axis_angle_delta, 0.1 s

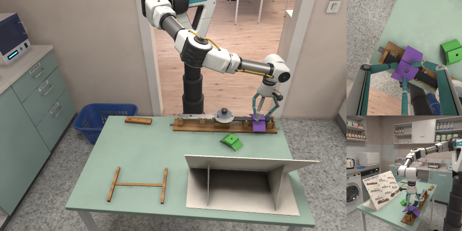R 438 177 72, -1 -3 -100, -45 -89 4, 43, tips 0 -25 198, 26 15 198, -23 16 198. Base. Camera 1171 -495 877, -74 22 -64, 34 94 -7

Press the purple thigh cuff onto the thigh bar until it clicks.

position: 0.0 -0.2 -1.3; rotation: 0.53 -0.85 -0.06 0.3; gripper: 2.8; thumb: 0.0 1.7 -0.5; index: -2.7 -1.5 -0.8; middle: 2.6 -1.6 -0.8
base: 0.0 0.0 0.0
